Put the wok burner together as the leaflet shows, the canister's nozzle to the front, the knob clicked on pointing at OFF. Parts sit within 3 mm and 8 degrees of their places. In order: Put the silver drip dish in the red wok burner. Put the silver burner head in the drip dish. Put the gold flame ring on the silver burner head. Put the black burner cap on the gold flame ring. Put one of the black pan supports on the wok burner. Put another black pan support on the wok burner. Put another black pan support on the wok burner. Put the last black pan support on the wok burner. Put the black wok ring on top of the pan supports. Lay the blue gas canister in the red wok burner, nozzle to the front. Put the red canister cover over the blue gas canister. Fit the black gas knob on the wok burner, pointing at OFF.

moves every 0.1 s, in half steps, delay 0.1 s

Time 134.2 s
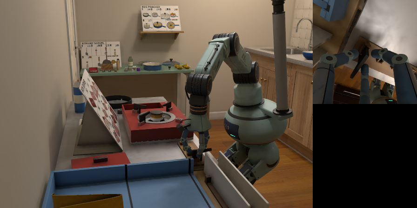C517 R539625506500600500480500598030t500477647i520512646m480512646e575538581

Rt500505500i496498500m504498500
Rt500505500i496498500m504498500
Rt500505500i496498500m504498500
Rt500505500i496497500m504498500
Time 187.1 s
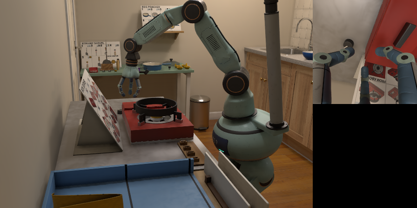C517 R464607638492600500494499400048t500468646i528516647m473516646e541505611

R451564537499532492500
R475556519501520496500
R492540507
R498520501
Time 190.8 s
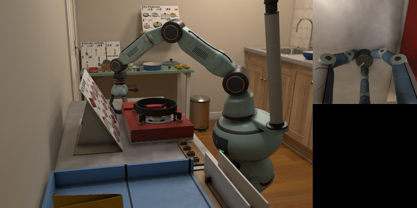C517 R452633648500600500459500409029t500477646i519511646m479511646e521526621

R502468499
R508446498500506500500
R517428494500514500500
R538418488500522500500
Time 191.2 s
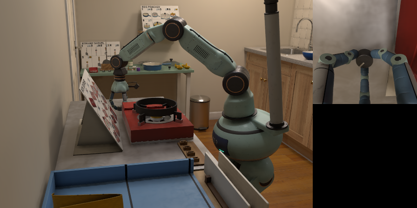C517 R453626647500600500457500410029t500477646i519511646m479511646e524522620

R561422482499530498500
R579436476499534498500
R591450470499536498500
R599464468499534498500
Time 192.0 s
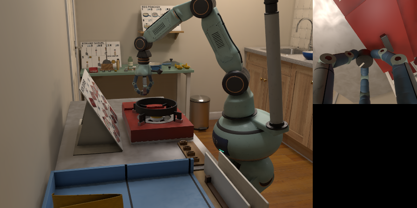C517 R487604637499600500421499438029t500477645i519511646m479512646e556496607

R601482469499532498500
R593490470499528498500
R580500474499524498500
R553512483499516496500
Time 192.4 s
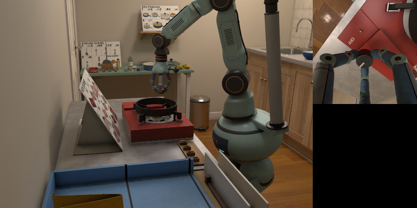C517 R509600631499600500410499457029t500477645i519511646m479512646e575490599

R527520491499508496500
R508516498499504498500
hold
hold
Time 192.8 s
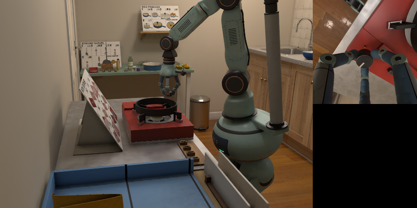C517 R517603629500600500406500465029t500477645i519511646m479512646e579489598

hold
R500502500i472486483m529487483
R502508499
R502510499
R502510499
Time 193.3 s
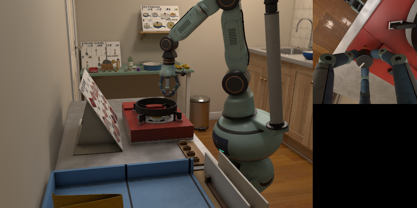C517 R517604629500600500406500465029t500478645i519511646m479512646e579489598

R502512499
R499512498
R499510498
R502510499
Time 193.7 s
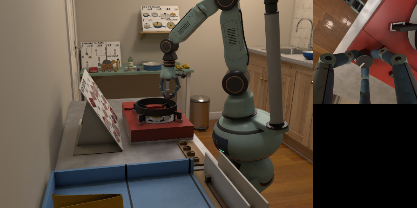C517 R517607628500600500406500465029t500478645i519511646m479512646e577489598

R502512499
R500512500
R499510498500498500500
R501510497
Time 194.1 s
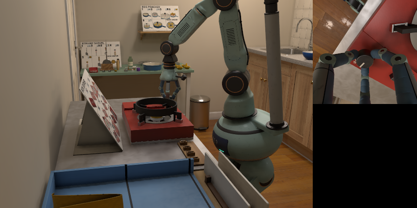C517 R517609628500600500406500465029t500478645i519511646m479512646e576490599

R502512499
R500512500i471487483
R500510500
R500510500
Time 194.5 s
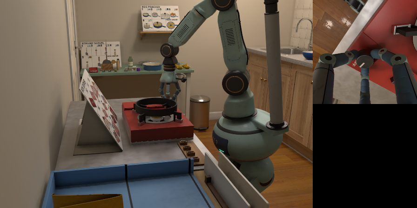C517 R517611628500600500407500464029t500478645i519511646m479512646e574490600

R500510500
R500512500
R500512500
R502512499
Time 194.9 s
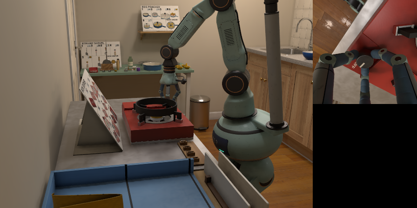C517 R517614628500600500407500464029t500478645i519511646m479512646e572490600

R502512499
R502512499
hold
R502506499
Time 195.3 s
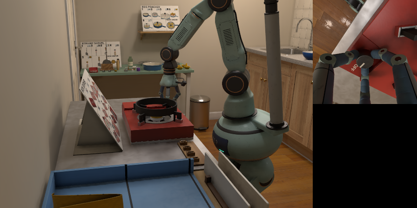C517 R517616628500600500407500464029t500478645i519511646m479512646e571491601

hold
hold
R502502499
R502496499
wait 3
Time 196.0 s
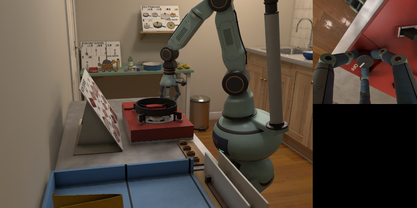C517 R517616628500600500407500464029t500478645i519511646m479512646e571491601

Rt500509496i484493493m516493493
Rt500499500i499500500m501500500
Rt500498500i502501500m498501500
Rt500497500i503501500m498501500
hold
Rt500499500
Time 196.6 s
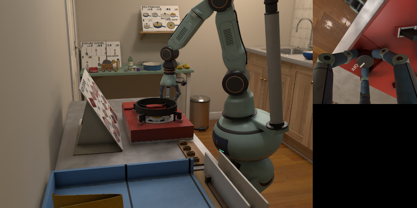C517 R517616628500600500407500464036t500475645i521513647m476514647e571491601

hold
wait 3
R500484500
R500466500
R504442499507500502500i502502500
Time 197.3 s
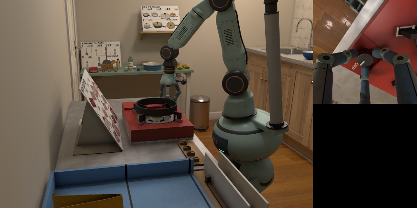C517 R517613628500600500407500464037t500474645i522513647m476514647e572490600

R507424496518500503500t500498501i503502500
R516416491531500505500m499500500
R521420487542500507500t500497501i502500500
R516444491534500508500
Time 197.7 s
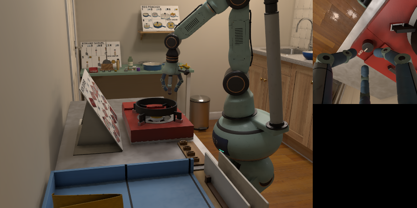C517 R520597627496598517407503465040t500473646i524515647m476514647e588488595

R506476498
hold
hold
hold
